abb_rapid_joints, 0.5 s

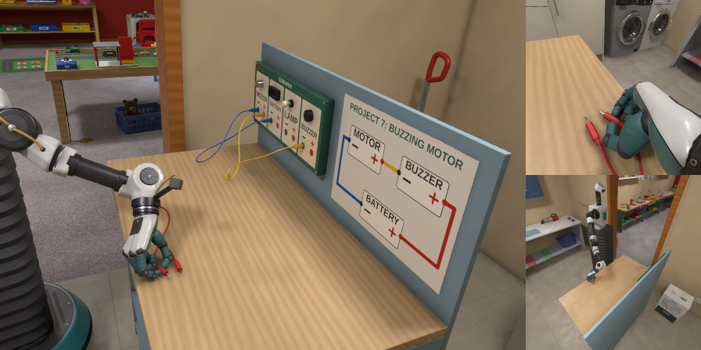R joints 24 30 36 -19 -72 152, 351 -673 817, 26 -43 -86, -86 -52 0, 3, tips 18 32 106, 19 58 108, 7 43 74, -10 40 66, -21 39 59. Torso joints 445. Base. Camera 88 -1414 1464, 52 73 -45, 83 -56 5
MoveAbsJ [23.5,29.8,35.6,-19.4,-72.4,151.8], vmax, fine, tool0;
g_MoveTo 3.1;
Set_thumb [17.9,32.4,106.5];
Set_index [18.8,57.7,108.1];
Set_middle [6.6,43.2,74.4];
Set_ring [-9.9,40.0,66.4];
Set_little [-21.1,39.3,59.3];
Set_torso [445.3];
Set_base [0.0,0.0,0.0];

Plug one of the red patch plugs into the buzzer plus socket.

MoveAbsJ [23.6,29.7,35.3,-19.5,-72.3,151.9], vmax, fine, tool0;
g_MoveTo 0.1;
Set_thumb [17.9,37.8,103.8];
Set_index [19.4,52.0,105.0];
Set_middle [6.7,43.3,69.7];
Set_ring [-9.8,40.0,61.7];
Set_little [-21.1,39.3,56.3];
Set_base [-0.1,0.1,0.0];
